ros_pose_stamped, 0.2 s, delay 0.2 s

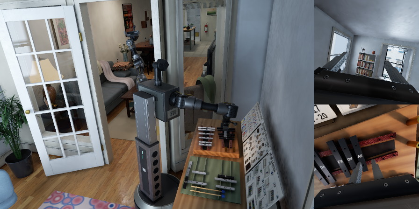R 478 -424 118, 1 0 -100, -85 -53 -1, 28. L 176 492 1026, -63 -71 33, -75 66 -3, 110. Base. Camera -1086 -1409 1241, 57 71 -40, 76 -64 -6
right_pose: {position: {x: 0.4775, y: -0.4236, z: 0.1183}, orientation: {x: -0.874, y: 0.486, z: -0.003, w: 0.003}}
right_gripper: {position: 0.0279}
left_pose: {position: {x: 0.1757, y: 0.4922, z: 1.0262}, orientation: {x: 0.228, y: -0.533, z: 0.346, w: 0.738}}
left_gripper: {position: 0.1100}
base: {forward: 0.0000, left: 0.0000, turn_left: 0.000}

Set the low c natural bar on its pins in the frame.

right_pose: {position: {x: 0.3870, y: -0.4237, z: 0.1194}, orientation: {x: -0.789, y: 0.615, z: 0.002, w: 0.001}}
left_pose: {position: {x: 0.1752, y: 0.4910, z: 1.0266}, orientation: {x: 0.229, y: -0.533, z: 0.345, w: 0.738}}
base: {forward: 0.0001, left: -0.0001, turn_left: 0.000}
